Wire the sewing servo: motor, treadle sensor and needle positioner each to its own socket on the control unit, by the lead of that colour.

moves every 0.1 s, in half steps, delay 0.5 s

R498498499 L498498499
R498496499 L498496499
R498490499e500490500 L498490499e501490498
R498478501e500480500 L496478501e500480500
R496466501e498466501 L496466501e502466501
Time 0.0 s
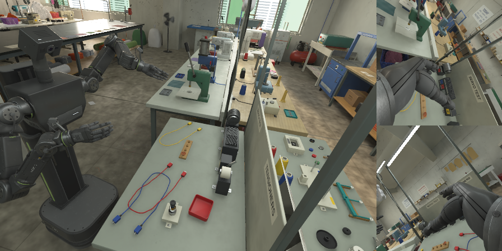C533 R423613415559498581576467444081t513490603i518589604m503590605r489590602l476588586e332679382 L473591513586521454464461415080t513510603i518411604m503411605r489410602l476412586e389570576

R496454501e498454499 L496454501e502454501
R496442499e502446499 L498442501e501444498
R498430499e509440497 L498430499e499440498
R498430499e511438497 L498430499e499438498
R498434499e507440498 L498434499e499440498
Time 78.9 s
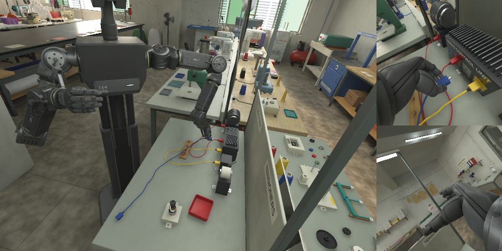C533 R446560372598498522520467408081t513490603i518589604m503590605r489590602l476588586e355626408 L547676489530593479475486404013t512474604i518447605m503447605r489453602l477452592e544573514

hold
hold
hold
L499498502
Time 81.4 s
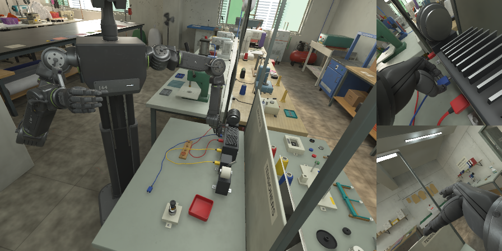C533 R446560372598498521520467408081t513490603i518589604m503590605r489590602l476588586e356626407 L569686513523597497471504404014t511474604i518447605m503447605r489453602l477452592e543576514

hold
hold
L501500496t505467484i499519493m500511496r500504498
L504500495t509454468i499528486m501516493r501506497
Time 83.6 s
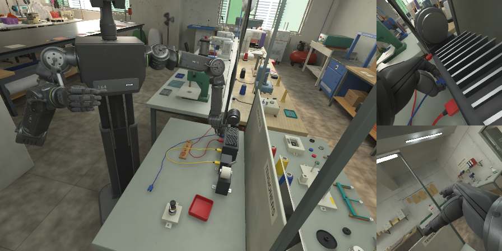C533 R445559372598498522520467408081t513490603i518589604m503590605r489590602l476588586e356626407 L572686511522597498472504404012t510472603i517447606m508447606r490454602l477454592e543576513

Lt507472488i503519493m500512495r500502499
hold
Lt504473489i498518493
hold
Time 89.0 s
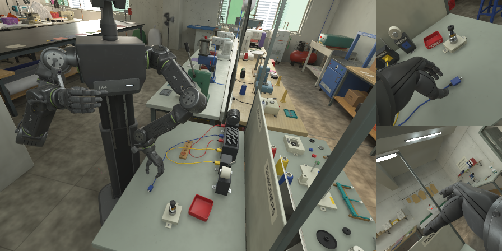C533 R446560371598498521520467408081t513490603i518589604m503590605r489590602l476588586e355626408 L472683414480596480406487531032t513483604i518438605m503438605r490438602l477436592e513589433

L498520493t500496500i500504500m500505500r500504500l500505500
Li500504500m500505500r500504500l500505500
Lt500496500i500504500m500505500r500504500l500505500
L499500502t500501500i500504500m500501500r500504500l500505500
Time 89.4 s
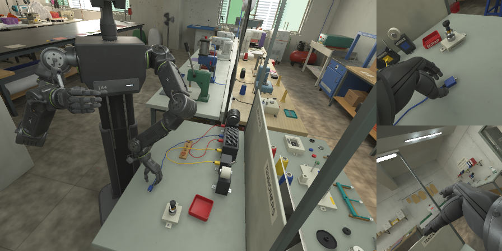C533 R445560371598498521520467408081t513490603i518589604m503590605r489590602l476588586e355626408 L471692410492598481404497528028t513481604i518440605m503440605r490440602l477439592e502595429

Li500504500r500504500l500505500
Lt500498500i500499500m500501500r500505500l500502500
Lt501489497i500502499m500503499
Lt502481494i499506497m500505498
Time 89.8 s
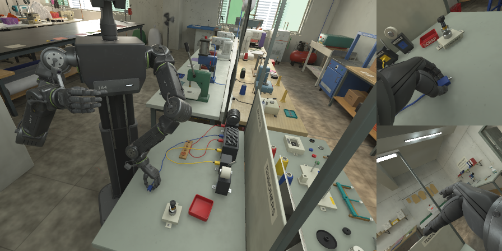C533 R446560371598498521520467408081t513490603i518589604m503590605r489590602l476588586e355626408 L470697408495598481404500527018t513476604i518445605m503446605r490445602l477445592e498599429

Lt502479492i499510496m500507497
Lt501481493i499511496
Lt501482494
L501496502
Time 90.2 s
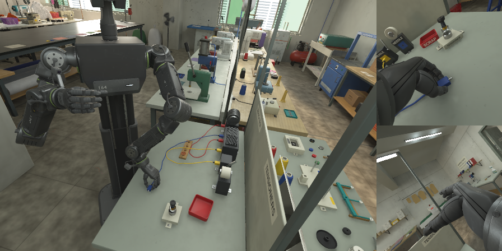C533 R446560371598498521520467408081t513490603i518589604m503590605r489590602l476588586e355626408 L470697408495598481404500527017t513477605i518447605m503447605r490450602l477451592e498599429

L502472501499498502500i500511497
L509444498498494506500e527454487
L527422493493482515500e556432494
L547414489488468526500
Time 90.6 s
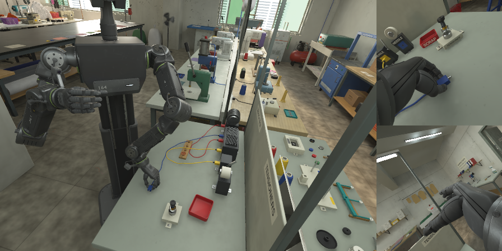C533 R446560371598498521520467408081t513490603i518589604m503590605r489590602l476588586e355626408 L470697408495598481404500527013t513473604i517446605m503447605r490452602l477450592e498599429

L564426490484454531500
L573444495484444533500
L575462502488438528500
L575472508489436524500
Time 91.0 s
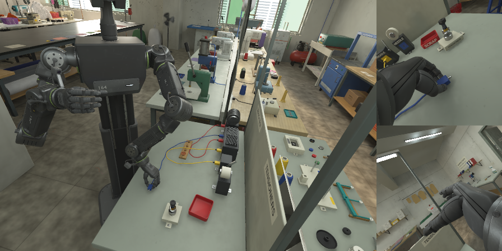C533 R446560371598498521520467408081t513490603i518589604m503590605r489590602l476588586e355626408 L471694408494598481404499526014t513473604i517446605m503447605r490452602l477450592e499596428

L573480514493434517500
L572486517496434513500t500483493
L571492521499434510500
L572496524502434509500
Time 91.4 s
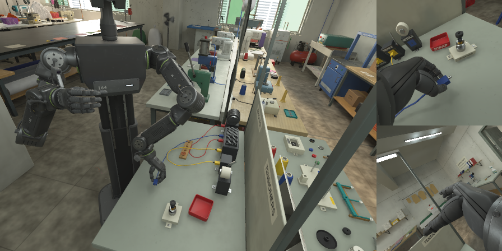C533 R446560371598498522520467408081t513490603i518589604m503590605r489590602l476588586e355626408 L479682406485595472401486506014t513473604i517446605m503447605r490452602l477450592e513586431

L571500528507434506500e531494534
L570504530509434505500
L567508533514434502500
L567512533518436501500e511498514
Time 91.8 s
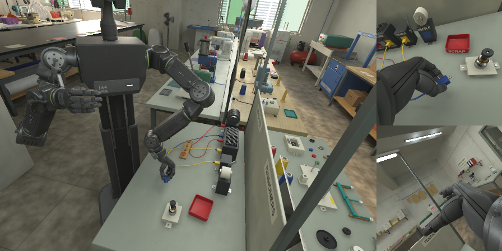C533 R446560371598498522520467408081t513490603i518589604m503590605r489590602l476588586e355626408 L490678407486592462407475473014t513473604i517446605m503447605r490452602l477450592e523584439

L569516535526436497500e500498500
L571520534528438496500e492504491
L574526533531440493500e483508480
L579530528532444491500e477518479
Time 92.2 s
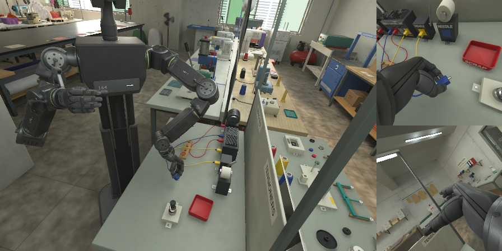C533 R446560372598498521520467408081t513490603i518589604m503590605r489590602l476588586e355626408 L502678410496592461424472442014t512473603i517447605m503447605r490452602l477450592e529583446

L580528518528454490500
L574524510521466492500
L553514505
hold
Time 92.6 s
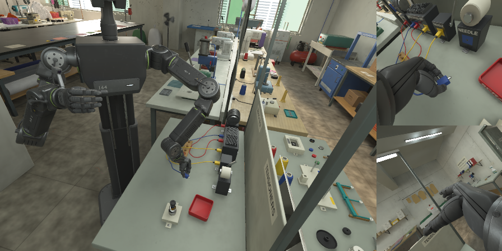C533 R446560372598498521520467408081t513490603i518589604m503590605r489590602l476588586e355626408 L513681416508596473449481416014t512473603i517447605m503447605r490452602l477450592e530583447

L512502502
hold
hold
hold
